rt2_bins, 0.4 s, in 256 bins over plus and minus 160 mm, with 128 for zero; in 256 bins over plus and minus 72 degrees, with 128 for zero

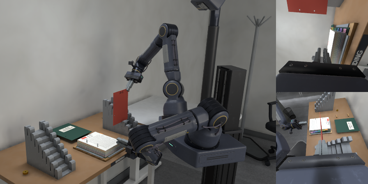R 271 -438 295, 55 44 -71, 62 -78 -1, 0. L 392 -142 88, 62 -78 9, 6 -7 -100, 8. Base. Camera 718 1175 746, -29 -92 -27, -95 29 4

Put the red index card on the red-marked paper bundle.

0 185 174 128 128 128 128 255 135 137 156 107 112 130 212 128 128 128
